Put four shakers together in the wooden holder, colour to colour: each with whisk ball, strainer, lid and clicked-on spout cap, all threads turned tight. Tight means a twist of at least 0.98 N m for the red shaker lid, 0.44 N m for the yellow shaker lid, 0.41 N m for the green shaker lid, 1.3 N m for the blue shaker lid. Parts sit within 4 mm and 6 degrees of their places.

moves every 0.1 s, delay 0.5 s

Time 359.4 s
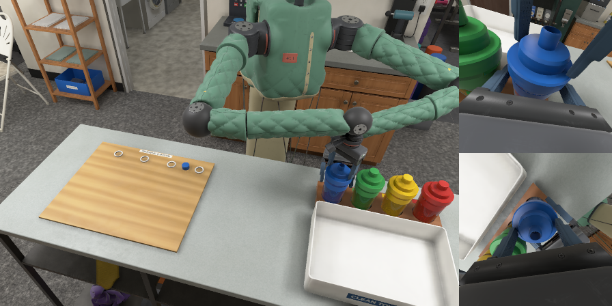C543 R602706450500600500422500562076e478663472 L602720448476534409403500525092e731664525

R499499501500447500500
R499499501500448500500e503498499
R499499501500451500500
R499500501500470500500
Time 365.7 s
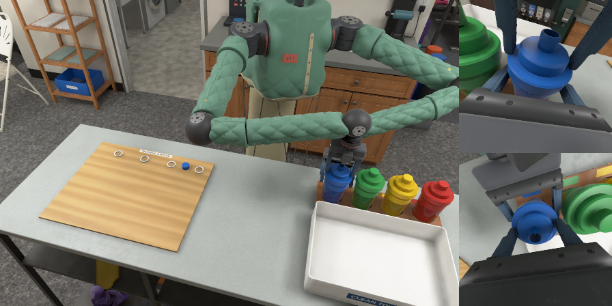C543 R602708450500600500596500472078e480674473 L602720448476534409403500525092e731663524

R461485512e466497512
R452497515e457502517
R449507516
R448512516
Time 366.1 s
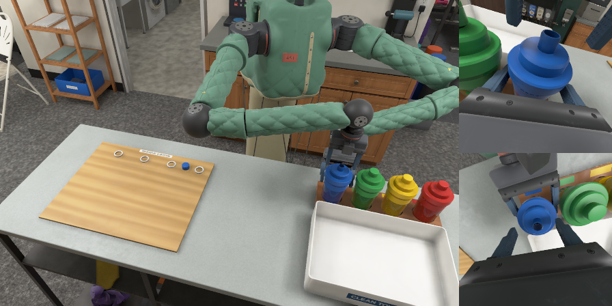C543 R599696451500600499596500471078e476662472 L602720448476534409403500525092e731663524

R450513515
R451515516
R450514516
R450513516
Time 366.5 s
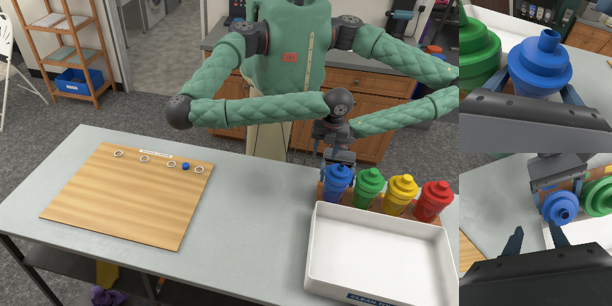C543 R580694457500600499596500471052e458661480 L601721448476534409403500525092e731664524

R451513516
R452514515
R451514515e461498540
R452513516
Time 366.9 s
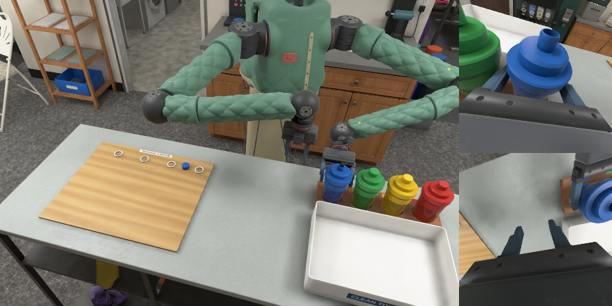C543 R558701464500600499596500472052e437664494 L601720448476534409403500525092e731663524

R451513516
R452514516
R450514516
R450513516
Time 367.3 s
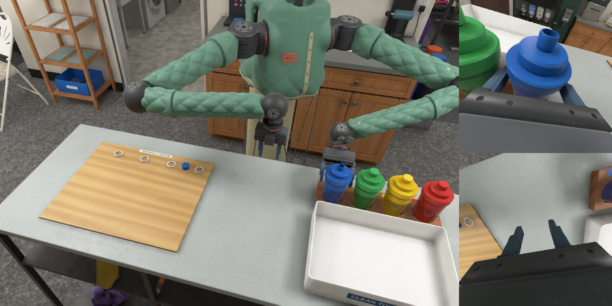C543 R536707470500600500596500472052e417664512 L601720448476534409403500525092e731663524

R450513516
R451514516
R452514516
R451513515
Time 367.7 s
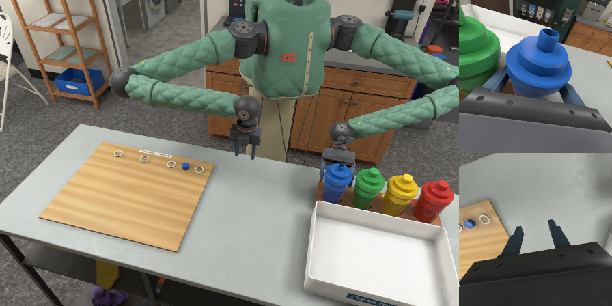C543 R514714477500600500596500472052e401661534 L601720448476534409403500525092e731663525

R451513515
R451514516
R452514516
R459513513e494490533
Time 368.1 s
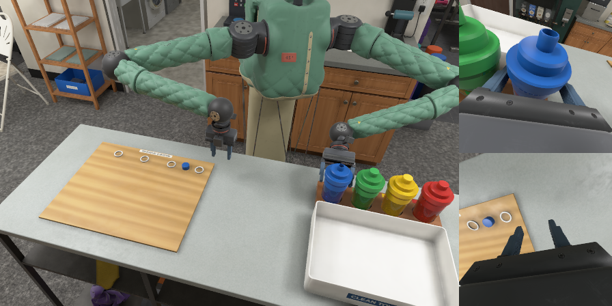C543 R492721483500600500596500472052e390656558 L601720448476534409403500525092e731664525

R466513511
R478511507
R486510505
R494505503
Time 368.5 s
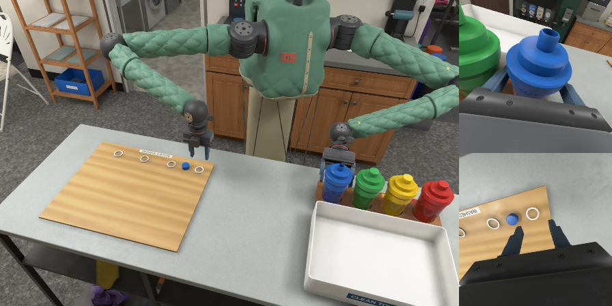C543 R470727490500600500596500472052e385647580 L601720448476534409403500525092e731664525

hold
hold
hold
hold
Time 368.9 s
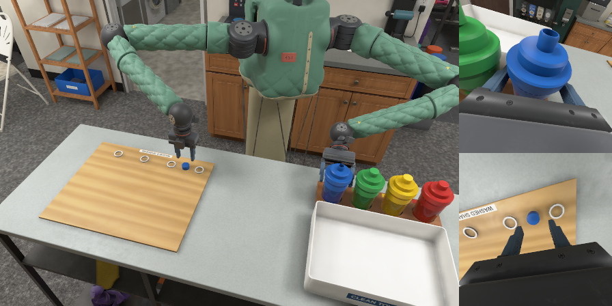C543 R459733493500600500596500471052e384644589 L601720448476534409403500525092e731664525

hold
R503498501 L502498502
hold
L502499501
L501499501
hold
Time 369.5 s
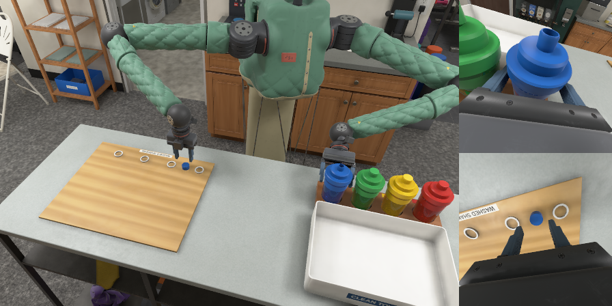C543 R458733493500600500596500471052e384644590 L601720448476534409403500525092e731664525

R501500501
R501506501
R501513502
R500519502
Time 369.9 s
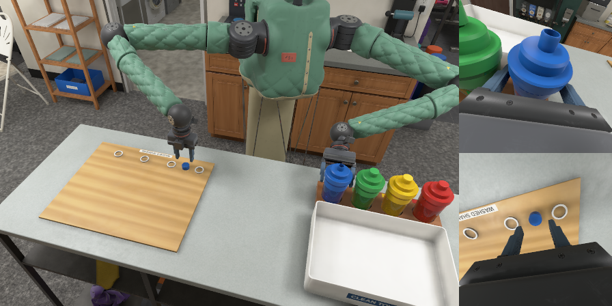C543 R459733493500600500596500471052e384644589 L602720448476534409403500525092e732664525

R500522501
R501518501
R501511501
R501504501
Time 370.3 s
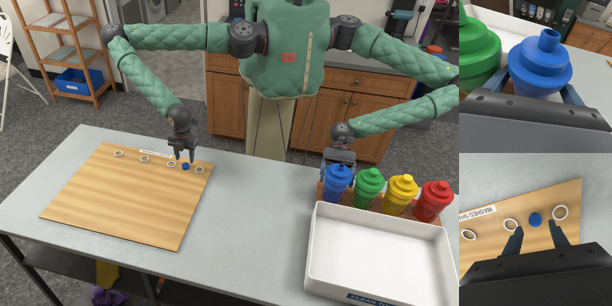C543 R459737493500600500596500472052e384644588 L602720448476534409403500525092e732664525

R501500502
hold
hold
R500498501500500500460
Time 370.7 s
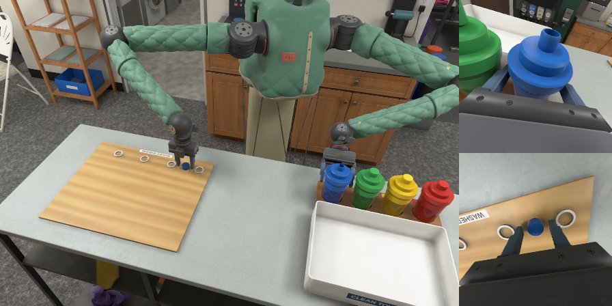C543 R459745493500600500596500471052e384645585 L602720448476534409403500525092e732664525

R500498501500500500460
R501498501500500500460
R501498501500500500469
R501497501
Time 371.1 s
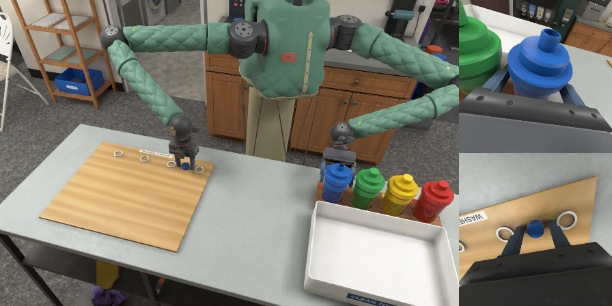C543 R459745493500600500596500471052e384645585 L602720448476534409403500525092e732664525

R501488501
R503477500
R510465499
R518457496
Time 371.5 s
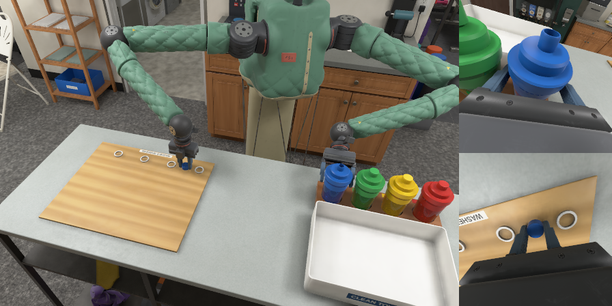C543 R459745493500600500596500472031e384645585 L602720448476534409403500525092e732664525

R527457493
R535463491
R542469488
R547473487
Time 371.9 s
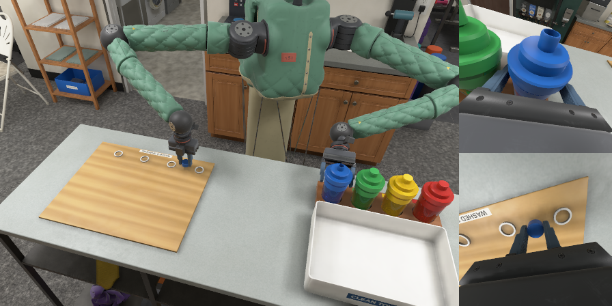C543 R461736493500600500596500471031e384644587 L602720448476534409403500525092e732664525

R549479487
R551482487
R552484487e521517439
R551486487e524513440
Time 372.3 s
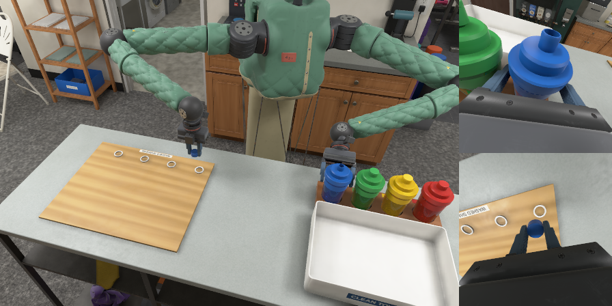C543 R475720488500600500596500471031e385649576 L602720448477534409403500525092e732664525

R550486487
R552487487
R552486486
R551487486
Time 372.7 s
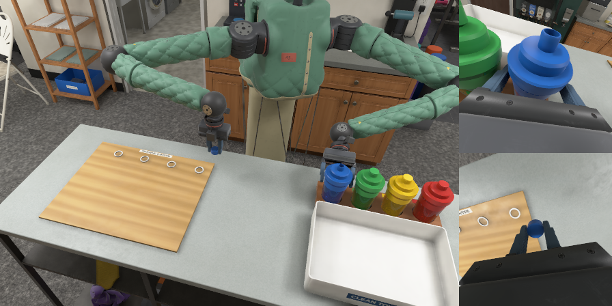C543 R497713482500600500596500471031e392656552 L602720448477534409403500525092e732663525

R550487487e539507448
R550487488e540504451
R551486487
R551486487
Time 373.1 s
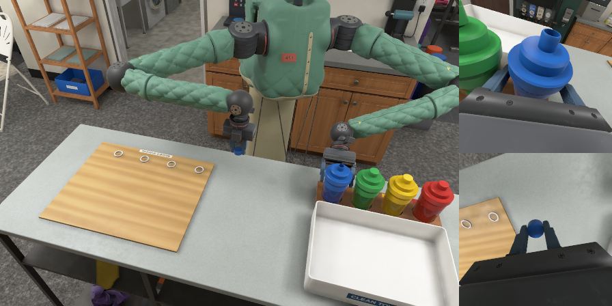C543 R519707475500600500596500471031e405661528 L602720448477534409403500525092e732664525

R551486487
R551487486
R551487486
R550487487e549497467
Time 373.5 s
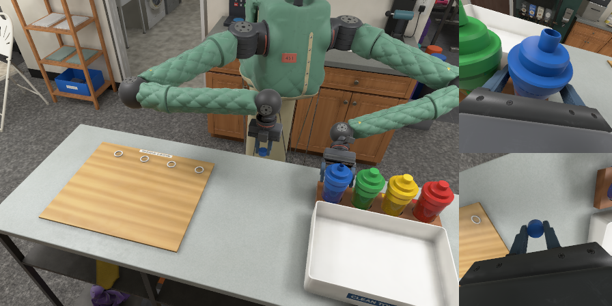C543 R541702469500600500596500471031e422663506 L602720448477534409403500525092e732664525

R552487487e553494468
R552487487
R551489487
R550492487
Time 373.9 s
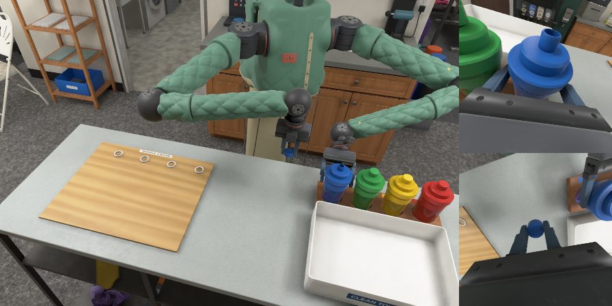C543 R563697462500600500596500471031e442663490 L602720448477534409403500525092e731664525

R543497489
R536502491
R522506494
R511508498
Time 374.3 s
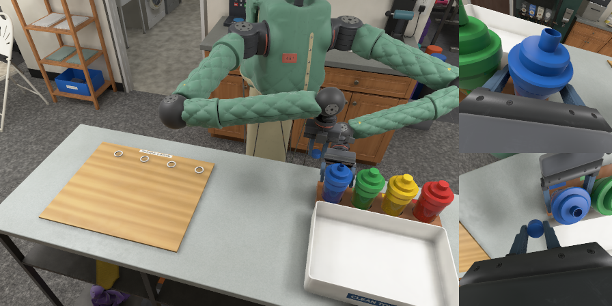C543 R586692455500600500596500472031e464661477 L602720448477534409403500525092e731664525

R503505500
hold
hold
hold
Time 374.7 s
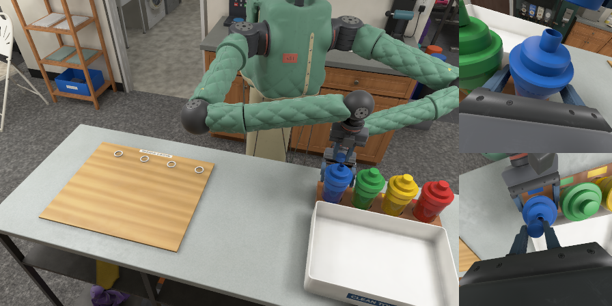C543 R601693451500600500596501471031e479661471 L602720448476534409403499525092e731664525

R500499501
hold
R499499501 L499499501
R498499501 L498499501
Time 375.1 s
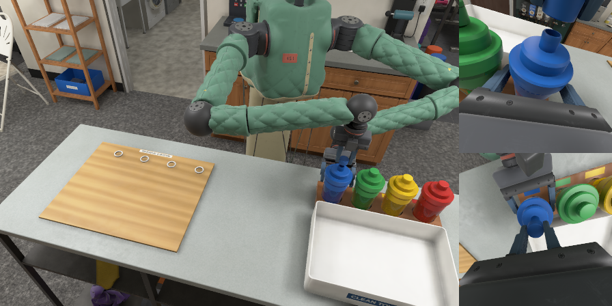C543 R602695450500600500596500472031e480662471 L602720448476534409403500525092e732663525

hold
hold
hold
hold
hold
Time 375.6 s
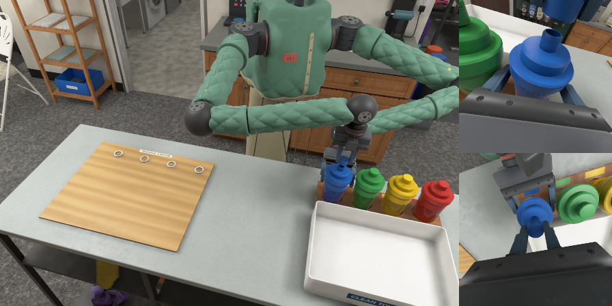C543 R602695450500600500596500472031e480662471 L602720448476534409403500525092e731664525

hold
R500506501
R500513501
R499514501
R499511501
R499510501
R499510501
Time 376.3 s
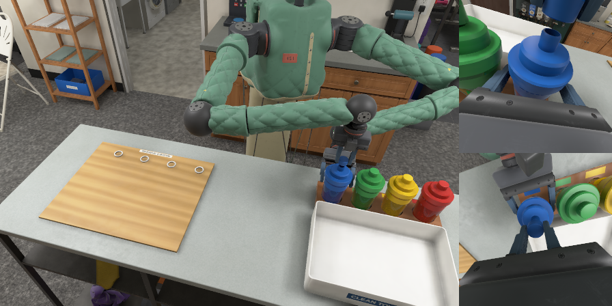C543 R602695450500600500596500471031e480662471 L602720448476534409403500525092e731664525

R500509501
R500512501
hold
hold
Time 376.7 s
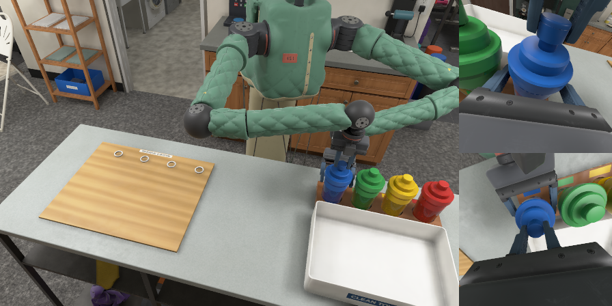C543 R602702450500600500596500472031e479666472 L602720448476534409403500525092e731664525

hold
R500511501
R500510501
R499504501
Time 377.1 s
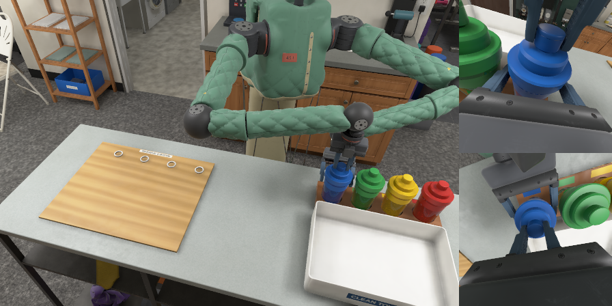C543 R602703450500600499596500471031e479666472 L602720448476534409403500525092e731664524

R499500501500500500514
R500499501
hold
R499497503
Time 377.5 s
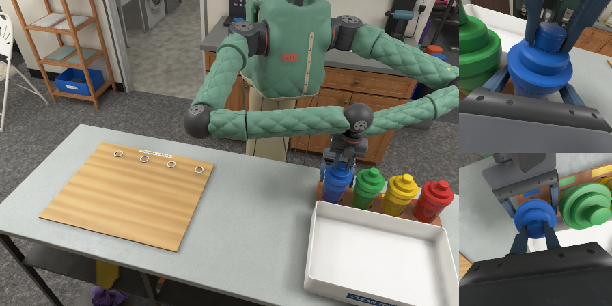C543 R602703450500600500596500471031e479666472 L602721448476534409403500525092e731664524

R499496503 L499497504
R499495502 L501495511
R500492501 L504492519
R500479501 L507489528
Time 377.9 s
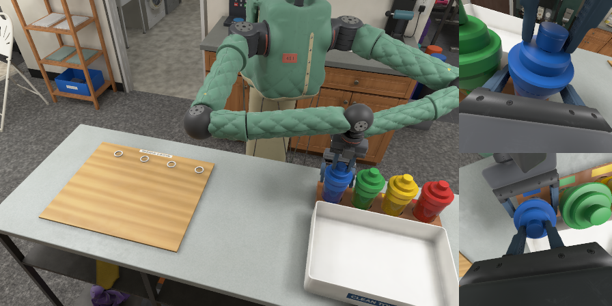C543 R602704450500600500596500471045e479666472 L602721448476534409403499525092e731664525

R500466501e505482497 L508486534e512494512
R500458501e503465497 L508486536e514493513
R499459502e503463497 L507487532e511496512
R499464501e504476498 L506490524
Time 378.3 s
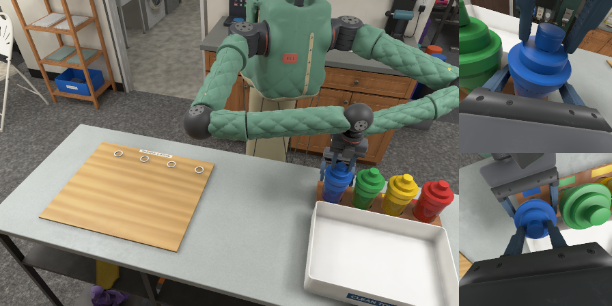C543 R602702450500600500596500471045e479665472 L602719451476534409403500525092e733663526

R499470500 L503493516
R499479500e505486499 L500497508
R499486501e502485500 L499499503
R499492501
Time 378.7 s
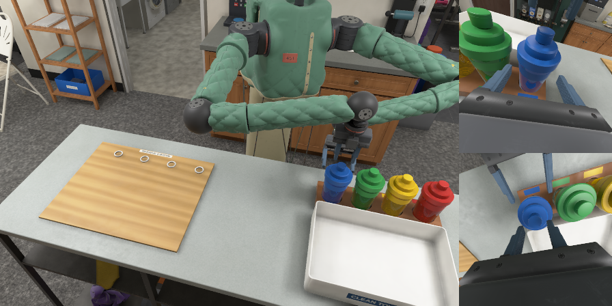C543 R602688450500600500596500471045e479652471 L606714465476534409403499525092e739661532

hold
hold
hold
hold
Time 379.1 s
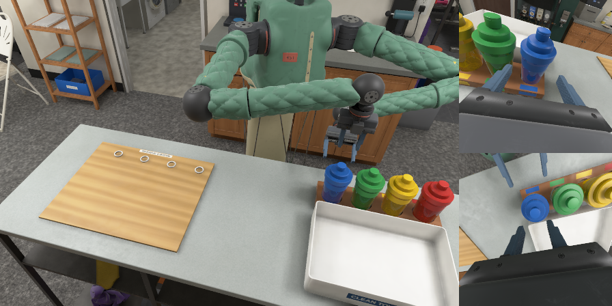C543 R602677450500600500596500471045e480644471 L608712471476534409403499525092e740661534

hold
R498499501
hold
hold
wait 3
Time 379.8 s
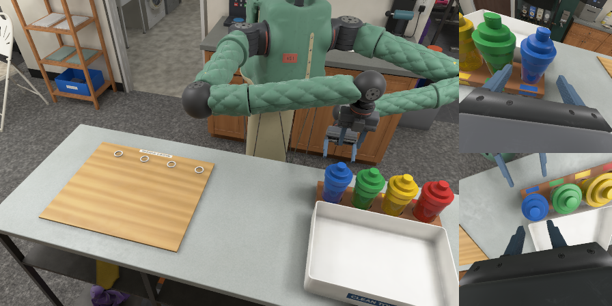C543 R602676450500600500596500471045e480643471 L608712471476534409403500525092e740660534

hold
hold
hold
hold
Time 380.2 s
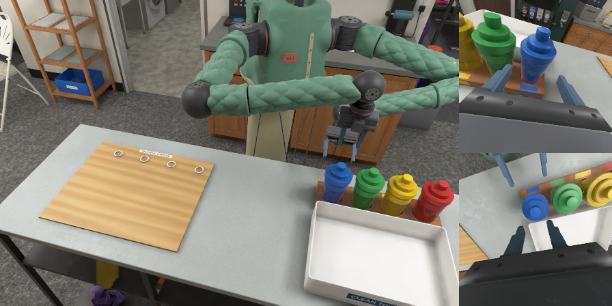C543 R602676450500600500596500471045e480644471 L608712471476534409403500525092e740660534

hold
hold
hold
hold
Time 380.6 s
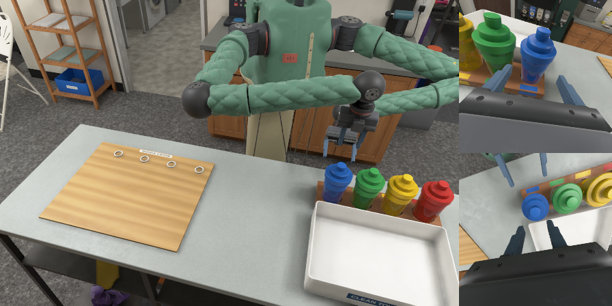C543 R602676450500600500596500471045e480644471 L608712471476534409403500525092e740660534

done
